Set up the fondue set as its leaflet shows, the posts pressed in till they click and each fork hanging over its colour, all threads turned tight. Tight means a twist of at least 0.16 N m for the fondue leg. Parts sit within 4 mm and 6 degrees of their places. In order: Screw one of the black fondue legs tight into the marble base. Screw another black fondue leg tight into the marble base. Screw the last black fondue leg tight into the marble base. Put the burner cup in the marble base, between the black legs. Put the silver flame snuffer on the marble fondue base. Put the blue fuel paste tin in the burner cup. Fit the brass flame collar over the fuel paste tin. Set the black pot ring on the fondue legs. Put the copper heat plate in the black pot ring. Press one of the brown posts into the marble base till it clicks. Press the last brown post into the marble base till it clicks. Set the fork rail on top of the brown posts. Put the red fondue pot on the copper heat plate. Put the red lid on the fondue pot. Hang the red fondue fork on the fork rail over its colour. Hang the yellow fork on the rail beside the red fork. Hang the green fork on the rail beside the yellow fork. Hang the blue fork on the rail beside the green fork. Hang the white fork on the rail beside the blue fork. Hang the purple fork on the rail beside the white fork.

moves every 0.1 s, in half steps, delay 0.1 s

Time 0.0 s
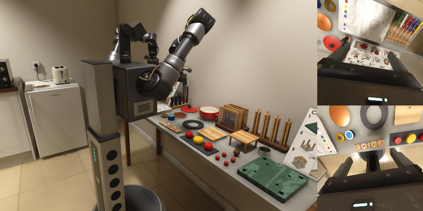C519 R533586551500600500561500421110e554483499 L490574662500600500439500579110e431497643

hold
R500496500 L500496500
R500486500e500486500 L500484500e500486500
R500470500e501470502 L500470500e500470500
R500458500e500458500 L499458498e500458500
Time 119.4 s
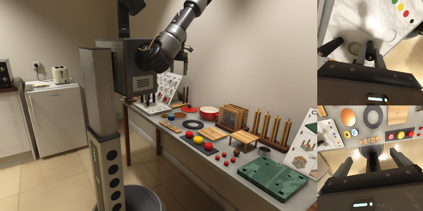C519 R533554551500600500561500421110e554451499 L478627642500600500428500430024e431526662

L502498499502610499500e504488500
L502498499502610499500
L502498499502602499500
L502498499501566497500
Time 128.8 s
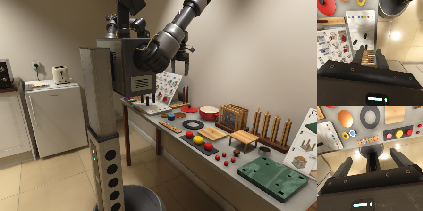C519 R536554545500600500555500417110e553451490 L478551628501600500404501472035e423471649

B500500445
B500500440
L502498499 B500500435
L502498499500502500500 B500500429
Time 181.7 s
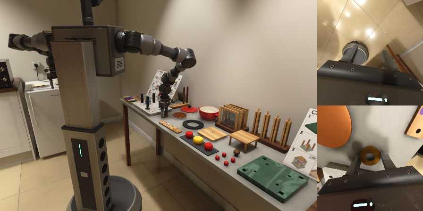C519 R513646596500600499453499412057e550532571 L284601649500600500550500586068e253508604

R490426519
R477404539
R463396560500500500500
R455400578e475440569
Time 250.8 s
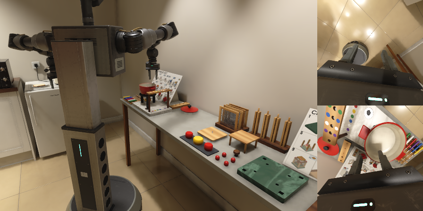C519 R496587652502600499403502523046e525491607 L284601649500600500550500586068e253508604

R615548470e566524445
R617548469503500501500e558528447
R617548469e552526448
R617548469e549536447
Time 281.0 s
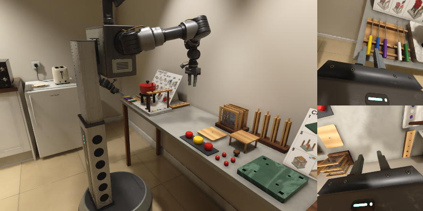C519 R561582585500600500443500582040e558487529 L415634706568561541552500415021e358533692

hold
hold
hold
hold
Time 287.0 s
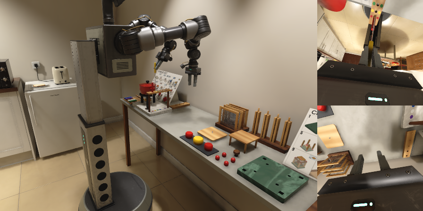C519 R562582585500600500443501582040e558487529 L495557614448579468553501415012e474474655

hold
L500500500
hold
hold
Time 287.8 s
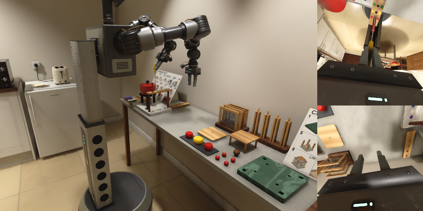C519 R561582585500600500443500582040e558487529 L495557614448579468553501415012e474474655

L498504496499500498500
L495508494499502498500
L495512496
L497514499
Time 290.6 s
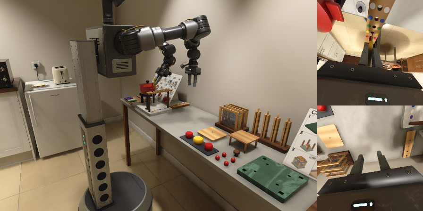C519 R562582585500600500443501582040e558487529 L494588613448579468552500415012e480496656

L500532500
L499522498
L500510500
hold
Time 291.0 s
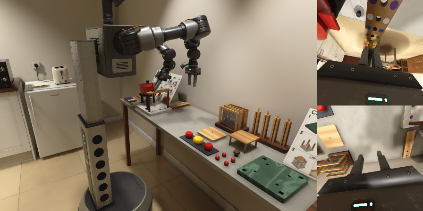C519 R561581585500600500443500582040e558487529 L494593613448579468552500415012e481500655

hold
L501500502
L501498502
L501498502
L501498502
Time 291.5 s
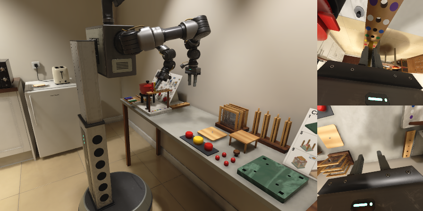C519 R561582585500600500443500582040e558487529 L494593613448579468552500415012e481500655

L501500502
L500502500
hold
hold
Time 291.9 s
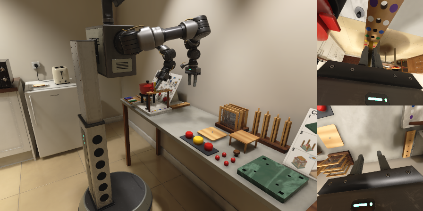C519 R561582585500600500443500582040e558487529 L495593614448579468552500415012e481500655

L498502501500500500510
L498502501500500500509
hold
hold
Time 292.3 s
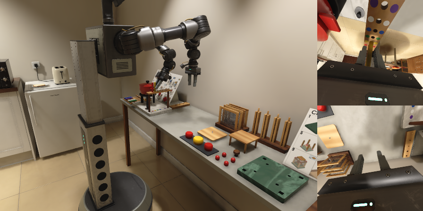C519 R561582585500600500443500582040e558487529 L494594614448579468552500415022e481500655

L503496501
L513478507
L524458517
L532436531
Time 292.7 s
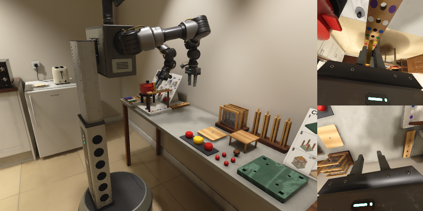C519 R561582585500600500443501582040e558487529 L497589616448579468552500415021e481497654

L528426544
L499426568
L463436589
L431456597
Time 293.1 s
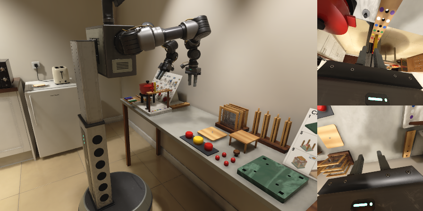C519 R562582584500600500443500582040e558487529 L497574629448580468553500415021e476484658

L412476595e426458583
L404496593501500497500e421476586
L408512591503500494500e412498591
L415532592515500477500
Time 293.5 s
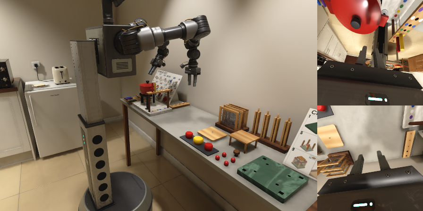C519 R561581585500600500443501582040e558487529 L478573649451581469553499415021e459479676

L420546593526500459500e356514609
L426554592533500447500e337528603
L432562594537500440500e329548587
L439566590538500439500e324566569
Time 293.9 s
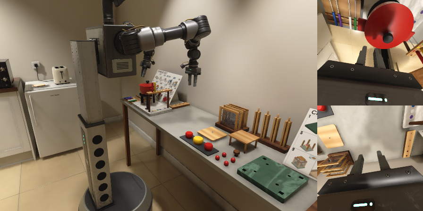C519 R561581585500600500443501582040e558487529 L462584669483598489553499415021e426485698

L444570588537500438500e309588550
L447572584537500438500e295608526
L446568578537500440500e283606495
L449556563531498452500e311582474
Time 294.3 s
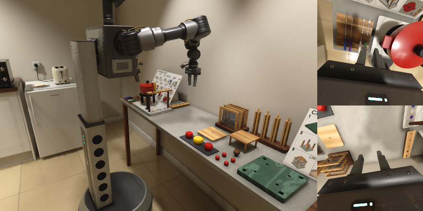C519 R562582585500600500443500582040e558487529 L451599686527595515552498415021e384505704

L458544545524498465500e355554465
L468536530518500470500e388536459
L472536528518500470500
L470538520519500472500
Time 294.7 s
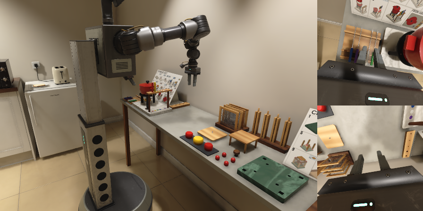C519 R561582585500600500443500582040e558487529 L443608693548583529553499415021e358514696

L470538507517500473500
L469538496516500474500e498544492
L469538493517500473500e508562494
L469542475517502476500e516578492
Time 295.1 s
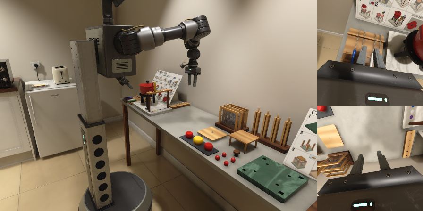C519 R561581585501600500443501582040e558487529 L436615694562569538553499415021e356522694

L473546440511502483500e526594489
L478552410507500492500e529612478
L491558410e525614466
L504562426e515602459
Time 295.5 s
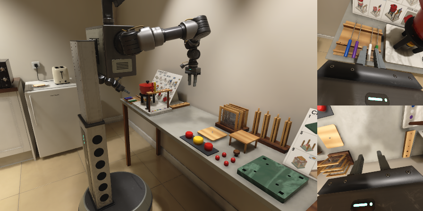C519 R561581585500600500443500582040e558487529 L431626679567562541553500415021e361543689

L518552461e508568469
L524538490
L515518503
hold
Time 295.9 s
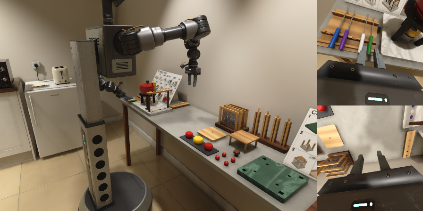C519 R561582585500600500443501582040e558487529 L435634674567562542553500415021e363553685

hold
hold
L513506507
L524516517499500498500
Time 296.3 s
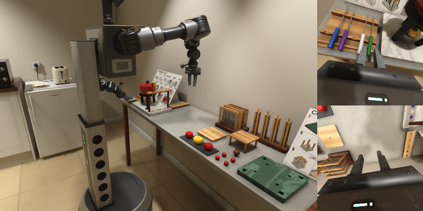C519 R561581585501600500443501582040e558487529 L435634675567562542553500415021e363553685

L531524520
L533528519
L525524514
L517514511
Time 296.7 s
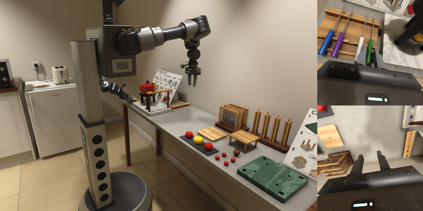C519 R562582585500600500443501582040e558487529 L442640679567561541553499415021e368555686

L509506504
L503502501
hold
hold
L500500500500500500479
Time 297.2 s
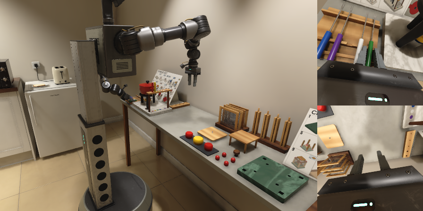C519 R561582585500600500443501582040e558487529 L443641679567561541553499415021e368555686

hold
hold
hold
hold
hold
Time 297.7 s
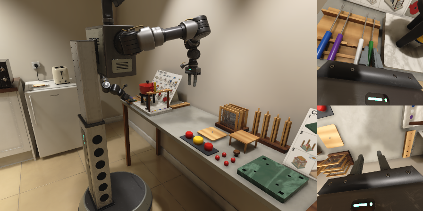C519 R561582585500600500443501582040e558487529 L443641680567561541553499415012e368555686

L499494498
L499472498
L502442504
L511412517
L521396532
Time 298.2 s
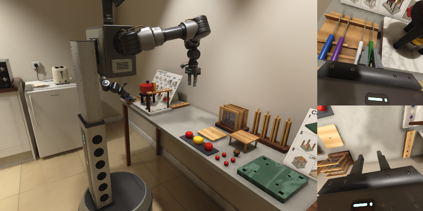C519 R561582585500600500443501582040e558487529 L443632680567562541553499415012e365548689

L532392549
L539398563
L546406566497502504500
L548410565495502507500
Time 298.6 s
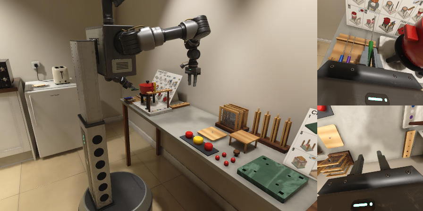C519 R561582585500600500443501582040e558487529 L451610691567562541553499415012e360528694

L536426544491500514500
L525438523490500519500
L520444512488500520500e523458515
L518444509487500523500e543460523
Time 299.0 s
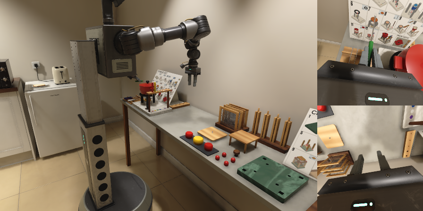C519 R561582585501600500443501582040e558487529 L458594700561570537553499415012e360516697

L520440494484500526500e568464528
L517434485483500529500e582466527
L517430473483500532500e597458531
L524424451480500535500e628436526
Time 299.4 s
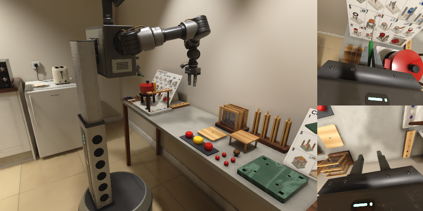C519 R561582585501600500443501582040e558487529 L462581698548583529553499415012e375508702

L533418429477500542500e649400517
L537422411476500544500e660376496
L542428399475500547500e657360472
L546440393474500545500e649362448
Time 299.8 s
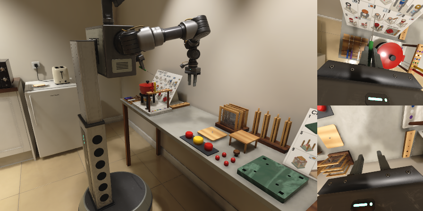C519 R561581585501600500443501582040e558487529 L469564683523596514553499415012e406484702

L547446387473500543500e642370426
L549456386473502543500e636404420
L550458384471502544500e633432413
L553464385472500542500e626458409
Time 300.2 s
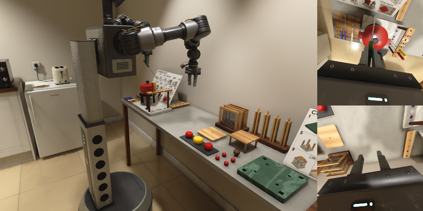C519 R561581585501600500443501582040e558487529 L479552660492600495554501416012e435463685

L555464386474500541500e621480408
L553468385474500541500e619494400
L554472382474500541500e617498383
L554486386477500534500e605512385
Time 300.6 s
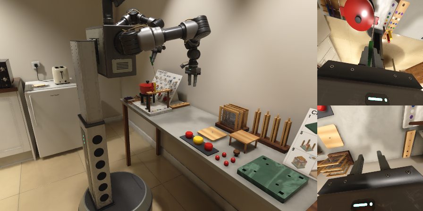C519 R561582585500600500443501582040e558487529 L491545636463590477554501416012e460459663

L551506395482500525500
L534536431488500515500
L516558469495500507500
L502560495
